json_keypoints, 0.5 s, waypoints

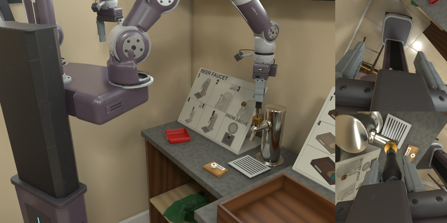R 426 -463 293, -1 0 -100, -99 -16 1, 42. L 321 121 461, 0 0 -100, 0 -100 0, 94. Base. Camera -603 -763 674, 76 51 -39, 55 -83 -2
{"right": {"points": [426.6, -462.8, 413.3, 456.4, -458.4, 293.1, 395.3, -468.0, 293.5]}, "left": {"points": [320.4, 120.4, 581.0, 320.7, 63.6, 460.9, 320.8, 177.6, 461.1]}, "base": [0.0, 0.0, 0.000]}

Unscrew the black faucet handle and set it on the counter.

{"right": {"points": [427.2, -463.8, 413.3, 444.4, -488.5, 293.0, 408.1, -438.4, 293.5]}, "left": {"points": [320.8, 120.5, 580.9, 321.1, 63.7, 460.9, 321.1, 177.7, 461.0]}}
